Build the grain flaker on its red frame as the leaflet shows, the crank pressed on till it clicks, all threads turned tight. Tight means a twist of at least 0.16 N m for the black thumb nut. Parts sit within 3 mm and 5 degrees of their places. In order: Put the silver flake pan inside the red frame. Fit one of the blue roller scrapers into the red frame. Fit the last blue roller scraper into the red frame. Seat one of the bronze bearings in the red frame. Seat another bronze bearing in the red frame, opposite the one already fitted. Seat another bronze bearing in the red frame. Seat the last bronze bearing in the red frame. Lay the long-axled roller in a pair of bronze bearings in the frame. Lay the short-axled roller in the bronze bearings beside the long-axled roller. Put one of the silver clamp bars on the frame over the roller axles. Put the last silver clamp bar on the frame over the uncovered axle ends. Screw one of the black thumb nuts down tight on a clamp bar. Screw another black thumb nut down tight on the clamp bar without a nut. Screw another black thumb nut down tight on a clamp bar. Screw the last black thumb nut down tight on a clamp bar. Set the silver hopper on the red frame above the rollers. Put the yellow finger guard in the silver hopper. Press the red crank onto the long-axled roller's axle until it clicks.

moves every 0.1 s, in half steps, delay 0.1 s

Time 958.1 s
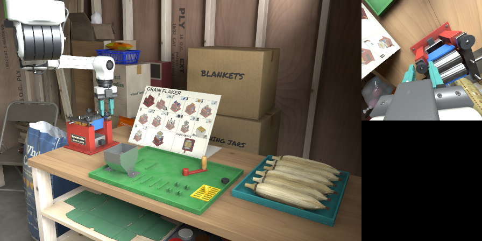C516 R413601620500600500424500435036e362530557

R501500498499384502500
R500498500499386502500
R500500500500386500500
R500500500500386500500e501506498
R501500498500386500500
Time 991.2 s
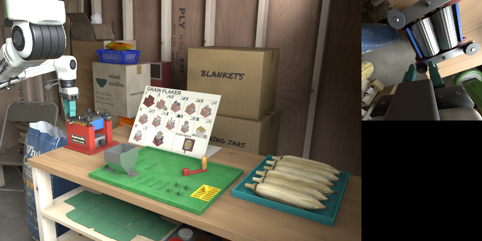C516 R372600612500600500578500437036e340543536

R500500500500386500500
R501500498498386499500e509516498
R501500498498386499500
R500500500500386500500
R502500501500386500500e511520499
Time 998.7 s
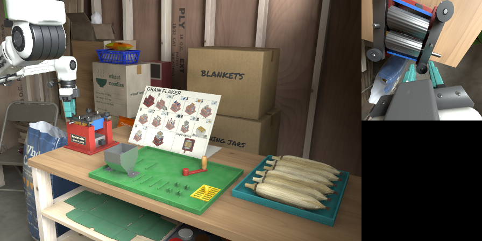C516 R372601612500600500506500400036e339539536

R500500500500386500500
R501500498500386500500e506518500
R500498500498386499500
R500500500498386499500
R502500501500386500500e509518498
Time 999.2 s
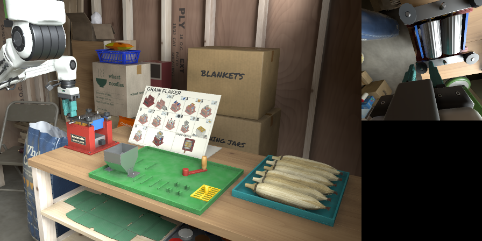C516 R372600612501600500589499454036e340543536

R502500499499386502500
R500498500500386500500
R500500500500384500500e509518498
R500500500500384500500
R500498500500386500500
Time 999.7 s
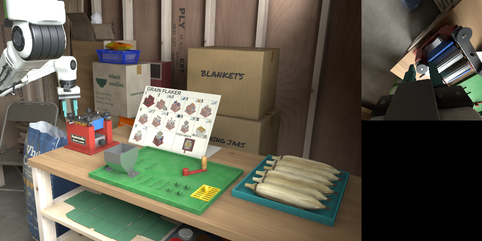C516 R372601612500600500585500553036e343549535

R501500498498386499500e511522497
R500500500498386499500
R500500500500386500500
R500498500500386500500e514520496
R501498498500386500500
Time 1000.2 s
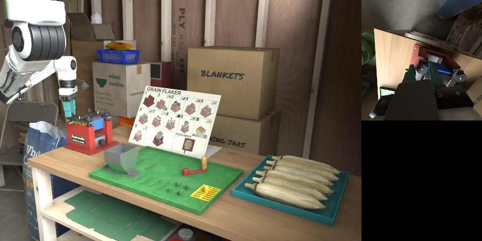C516 R373601612501600500498500600036e346555534

R500498500500386500500
R502502499500410500500
R500500500499454502500e506506502
hold
R500498500500500500500
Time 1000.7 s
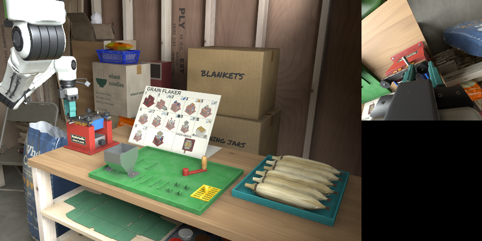C516 R373601612500600500433500574036e350559534

R500500500501500498464
R500500500
hold
hold
hold
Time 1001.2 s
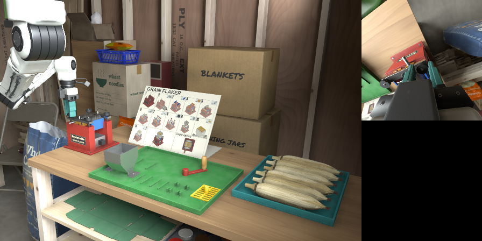C516 R373601612501600500433500574034e350559534

hold
hold
hold
R501498498500524500500
R501498498500566500500
R501498498500598500500e482476503
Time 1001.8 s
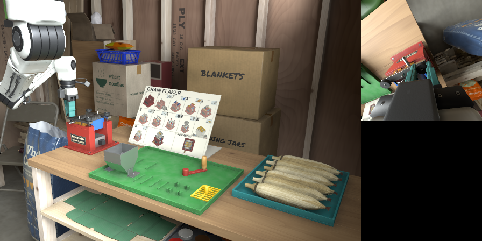C516 R372601612501600500437500578026e349559534

R501498498500608500500
R501498498500608500500
R501498498500608500500e485476502
R501498498502610501500
R501498498502610501500
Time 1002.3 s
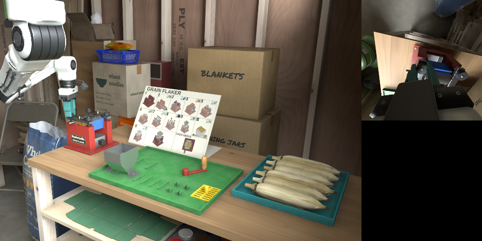C516 R372601612501600500524500597026e345553535

R501498498502610501500e487480502
R501498498500608500500
R501498498500608500500
R501498498500610500500e487478501
R501498498500610500500
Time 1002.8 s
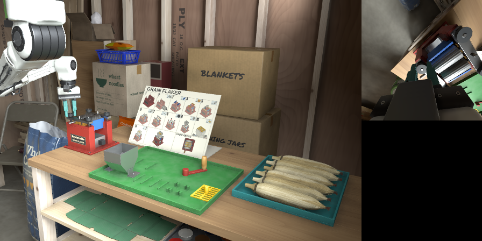C516 R372601612500600500594500533026e343548535

R501498498500608500500
R501498498501608498500e489478501
R501498498501610498500
R501498498501610498500
R501498498501608498500
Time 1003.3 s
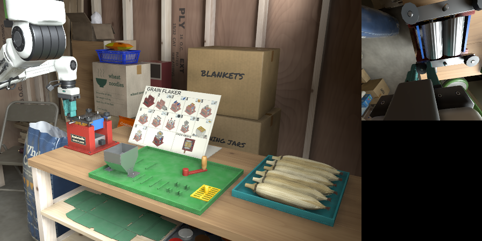C516 R372601612500600500580500440026e340542536

R501498498500608500500e493482502
R501498498500610500500
R501498498501610498500
R501498498500608500500e495482503
R501496498500608500500
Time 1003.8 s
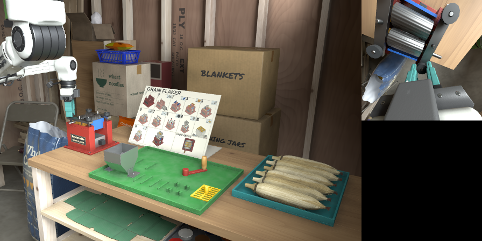C516 R372601612500600500494500400026e339539537

R501496498500610500500
R501496498500610500500
R501496498500610500500e496486501
R501496498500608500500
R501496498500608500500e497484503
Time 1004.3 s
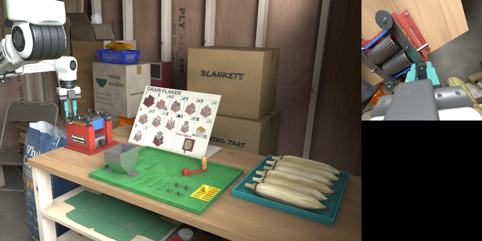C516 R372601612500600500414500449026e338535537

R501496498500586500500
R501496498500544500500
hold
R501496498500502500500
hold
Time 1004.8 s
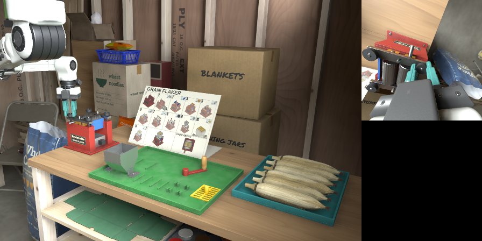C516 R372601612500600500400500505026e338533538

hold
R501496498500498500510
hold
hold
hold
R500500500500498500500
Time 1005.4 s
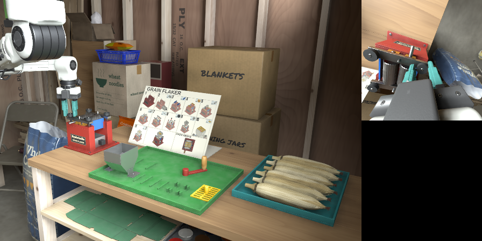C516 R373601612500600500400500505036e338533538

R500500500500484500500
R500502500500464500500
R500500500500432500500e501504498
R500500500500404500500
R500498500500390500500
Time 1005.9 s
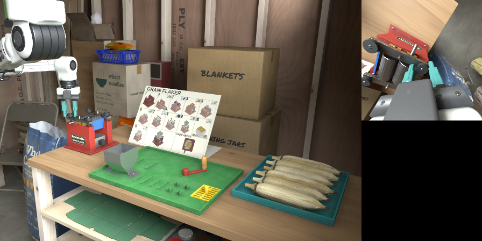C516 R373601612500600500402500479036e338534537

R500500500500386500500e502512499
R500500500500386500500
R500500500500386500500
R501498498500386500500e503514497
R501498498500386500500
